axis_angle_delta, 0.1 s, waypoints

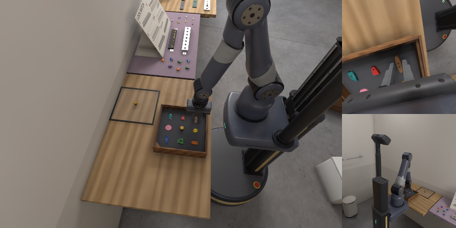R 312 47 45, 0 0 -100, -100 1 0, 20. Base. Camera 382 596 871, 6 -56 -83, -99 -12 1

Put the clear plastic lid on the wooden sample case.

position: 0.1 0.0 1.2
base: 0.0 0.0 0.0
